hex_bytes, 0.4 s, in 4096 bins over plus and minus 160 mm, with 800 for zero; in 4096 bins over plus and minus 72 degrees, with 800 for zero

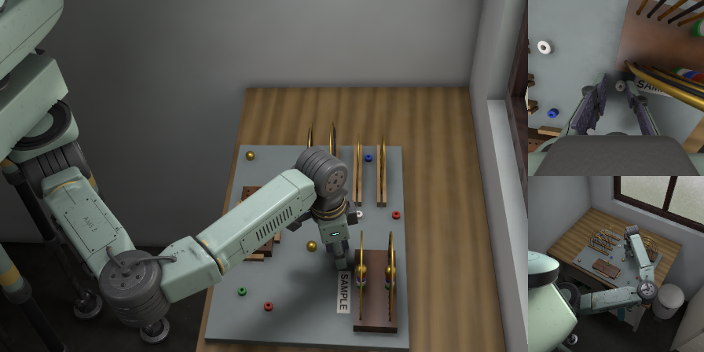R 41 1086 775, 11 99 1, 10 0 -99, 31. Base. Camera 1126, -7 74 67, 100 10 0

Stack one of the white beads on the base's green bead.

81A6B28137FB76D800BE1800800800
